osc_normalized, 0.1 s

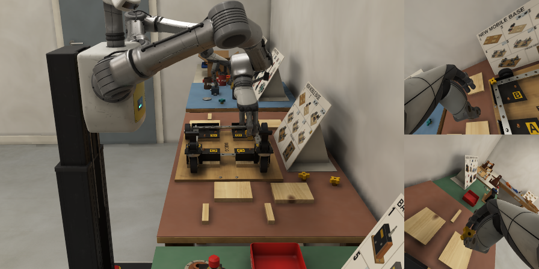R 513 -129 1044, 1 0 -100, 6 -100 0, 23, tips 15 28 134, 25 67 136, 7 69 135, -11 46 60. L 429 482 1076, 4 0 -100, -94 -33 -4, 46, tips 14 -20 134, 26 -82 136, 6 -82 135, -11 -43 71. Base. Camera 402 -1508 1508, -4 94 -33, 100 3 -2

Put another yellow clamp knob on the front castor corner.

[-0.114, 0.090, -0.002, -0.001, 0.002, -0.146, 0.83, 0.000, 0.000, 0.000, 0.000, 0.000, 0.000, 0.000, 0.000, 0.000, 0.000, 0.000, 0.000, 0.000, 0.000, 0.000, 0.000, 0.000, 0.000, 0.12, 0.000, 0.000, 0.000, 0.000, 0.000, 0.000, 0.000, 0.000, 0.000, 0.000, 0.000, 0.000, 0.000, 0.000, 0.000]
